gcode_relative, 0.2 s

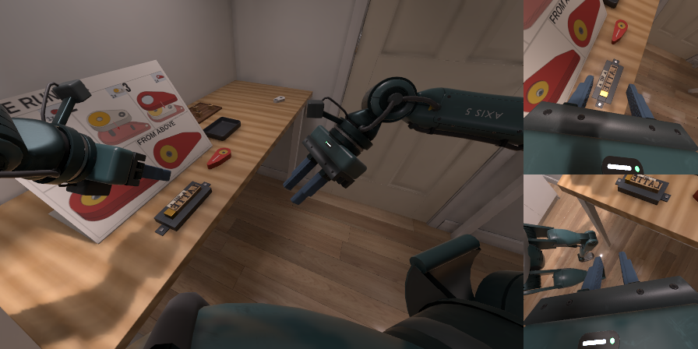R 334 -174 119, 4 64 -77, 100 -7 0, 30. L 438 83 156, 55 -37 -75, -56 -83 0, 60. Base. Head -19 42. Camera 108 -28 394, 70 -25 -67, -33 -94 0

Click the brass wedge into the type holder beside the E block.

M2
